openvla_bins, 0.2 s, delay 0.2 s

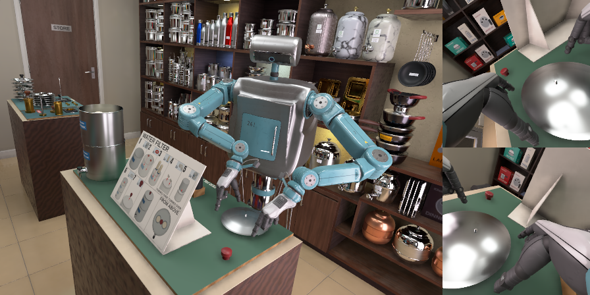R 26 221 1132, 8 98 16, -75 17 -64, 72, tips 15 -12 123, 15 106 124, 6 44 74. L 153 279 1000, -21 86 47, 75 -17 64, 72, tips 15 12 123, 15 -106 124, 6 -44 75. Base. Camera 632, 7 -94 -34

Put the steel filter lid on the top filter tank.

130 133 127 128 128 128 191 128 128 128 128 128 128 128 128 128 125 131 132 128 128 128 189 128 128 128 128 128 128 128 128 128 128 128 128
